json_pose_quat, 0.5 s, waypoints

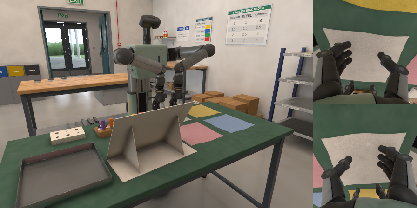R 368 -74 61, -3 1 -100, -100 1 3, 64, tips 0 -42 145, 23 40 147, 0 40 146, -23 40 147. L 369 85 58, -2 0 -100, 100 -1 -2, 65, tips 0 42 145, 23 -41 147, 0 -41 147, -23 -41 147. Base. Camera 1500 -772 537, -82 49 -30, 51 86 0
{"right": {"position": [0.368, -0.074, 0.061], "rotation": [0.007, 0.705, -0.709, -0.011], "gripper": 0.064, "thumb": [0.000, -0.042, 0.145], "index": [0.023, 0.040, 0.147], "middle": [0.000, 0.040, 0.146], "ring": [-0.023, 0.040, 0.147]}, "left": {"position": [0.369, 0.085, 0.058], "rotation": [0.009, -0.711, -0.703, 0.008], "gripper": 0.065, "thumb": [0.000, 0.042, 0.145], "index": [0.023, -0.041, 0.147], "middle": [0.000, -0.041, 0.147], "ring": [-0.023, -0.041, 0.147]}, "base": [0.000, 0.000, 0.000]}

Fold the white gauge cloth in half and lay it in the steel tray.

{"right": {"position": [0.371, -0.076, 0.035], "rotation": [0.007, 0.705, -0.710, -0.011], "gripper": 0.065}, "left": {"position": [0.371, 0.086, 0.032], "gripper": 0.066, "thumb": [0.000, 0.043, 0.145], "index": [0.023, -0.041, 0.146], "middle": [0.000, -0.041, 0.146], "ring": [-0.023, -0.041, 0.146]}, "base": [0.001, 0.000, 0.000]}
